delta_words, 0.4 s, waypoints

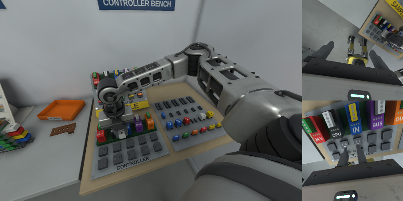R -120 381 262, 1 100 0, 95 -1 30, 25. L -331 0 76, 0 100 0, 81 0 58, 110. Base. Head -36 38. Camera 472, 0 62 78, 100 0 0

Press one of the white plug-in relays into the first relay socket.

R left 76 down 21 near 30 tipaway 0 close 25 L right 0 tipaway 0 B500500500
